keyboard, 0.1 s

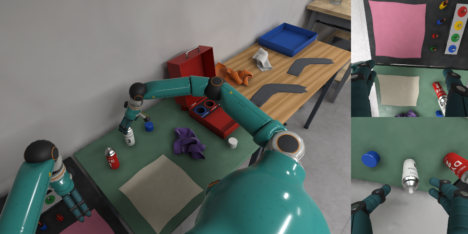R -230 805 767, -31 94 15, -46 -1 -89, 74, tips 0 -46 145, 12 46 147, -12 46 147. L -341 710 357, 1 100 0, -69 1 73, 126, tips 0 75 145, 12 -74 147, -12 -74 147. Base. Camera 948, -2 70 71, 100 2 0

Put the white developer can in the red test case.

R> a5 f14 w2 x6 index 0 -3 0 middle 0 -3 0
